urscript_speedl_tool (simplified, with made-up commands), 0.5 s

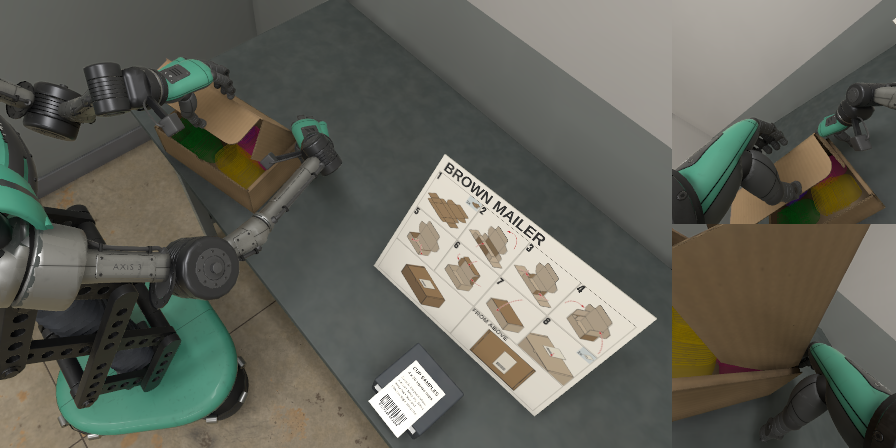R -60 919 704, -6 98 21, -23 -21 95, 96, tips 15 -13 123, 21 106 124, 4 106 125, -13 107 121, -28 105 102. L -209 687 625, 17 96 24, -62 29 -73, 58, tips 15 -11 124, 21 -83 126, 4 -84 125, -13 -84 121, -27 -86 110. Base. Camera 1794, 2 87 49, 100 -2 0

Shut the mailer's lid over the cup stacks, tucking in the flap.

right: speedl(in_tool([0.000, 0.000, 0.000, 0.00, 0.00, 0.00]), a=5)
right: rq_move(0)
right: set_thumb([0.000, 0.000, 0.000])
right: set_index([0.000, 0.000, 0.000])
right: set_middle([0.000, 0.000, 0.000])
right: set_ring([0.000, 0.000, 0.000])
right: set_little([0.000, 0.000, 0.000])
left: speedl(in_tool([0.011, -0.030, 0.083, 0.22, -0.02, -0.06]), a=5)
left: rq_move(102)
left: set_thumb([0.000, 0.000, 0.000])
left: set_index([0.000, 0.000, 0.000])
left: set_middle([0.000, 0.000, 0.000])
left: set_ring([0.000, 0.000, 0.000])
left: set_little([0.000, 0.000, 0.000])
set_base([0.000, 0.000, 0.000])
